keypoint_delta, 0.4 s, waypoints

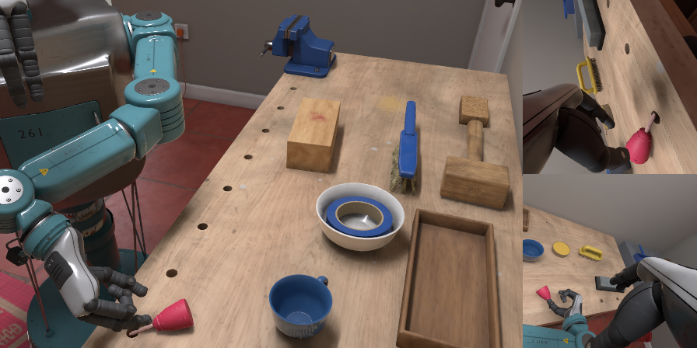R -268 231 516, 0 100 0, 44 0 -90, 96, tips 15 -12 123, 21 106 124, 4 106 125. L -165 536 433, 75 63 23, -29 0 96, 20, tips 15 -22 124, 15 -72 126, 7 -44 75. Camera 1477, 0 59 81, 100 0 0

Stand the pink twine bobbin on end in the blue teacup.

L521545506500500495498500503t500500500i500500500m500500500
